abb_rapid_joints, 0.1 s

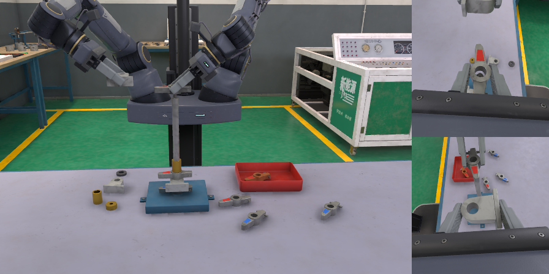R joints 13 42 11 58 22 84 81, 586 -167 375, -2 77 -64, 100 3 0, 60. L joints -14 44 -4 73 37 61 84, 571 -27 346, 2 -77 -64, -100 -3 0, 33. Torso joints 498. Base. Camera 1557 -2 548, -94 6 -33, 6 100 0
T_ROB_R: MoveAbsJ [13.5,42.1,11.3,58.4,22.3,84.4,80.9], vmax, fine, tool0;
T_ROB_R: g_MoveTo 60.4;
T_ROB_L: MoveAbsJ [-13.7,43.7,-4.4,73.2,37.4,61.1,83.9], vmax, fine, tool0;
T_ROB_L: g_MoveTo 33.4;
Set_torso [497.8];
Set_base [0.0,0.0,0.0];

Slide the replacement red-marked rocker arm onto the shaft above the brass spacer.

T_ROB_R: g_MoveTo 50.5;
T_ROB_L: MoveAbsJ [-12.6,44.9,-3.9,74.8,38.1,59.1,81.4], vmax, fine, tool0;
T_ROB_L: g_MoveTo 0.3;
